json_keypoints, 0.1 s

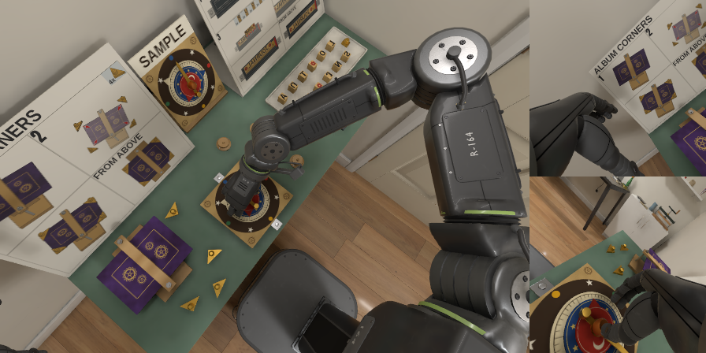R 417 -139 55, 0 0 -100, -6 100 0, 29, tips 12 18 105, 20 60 105, 5 60 105, -9 34 54, -18 32 49. L 524 222 255, 0 0 -100, -100 0 0, 81, tips 13 10 103, 18 -89 104, 3 -90 105, -11 -90 102, -24 -88 86. Base. Camera 347 -50 685, 11 -26 -96, -78 -62 8
{"right": {"points": [416.3, -138.7, 175.2, 418.2, -163.3, 55.2, 415.3, -113.9, 55.3], "thumb": [12.2, 18.1, 104.5], "index": [19.5, 60.2, 105.0], "middle": [5.1, 60.1, 105.5], "ring": [-8.6, 34.0, 53.7], "little": [-17.7, 32.4, 48.8]}, "left": {"points": [523.8, 222.1, 375.5, 473.3, 222.1, 255.6, 573.9, 222.1, 255.4], "thumb": [12.6, 10.4, 103.3], "index": [17.7, -89.0, 104.3], "middle": [3.3, -89.5, 105.2], "ring": [-10.5, -90.1, 102.1], "little": [-23.7, -87.9, 85.7]}, "base": [0.0, 0.0, 0.000]}

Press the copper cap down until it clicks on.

{"right": {"points": [415.8, -133.8, 172.7, 417.8, -158.4, 52.6, 414.9, -108.8, 52.7], "thumb": [12.4, 18.0, 104.6], "index": [19.5, 60.3, 105.0], "middle": [5.1, 60.2, 105.5], "ring": [-8.6, 33.9, 55.4], "little": [-17.7, 32.3, 49.6]}, "left": {"points": [523.5, 222.0, 375.6, 473.1, 222.0, 255.6, 573.7, 222.1, 255.6]}, "base": [-0.1, 0.1, 0.000]}
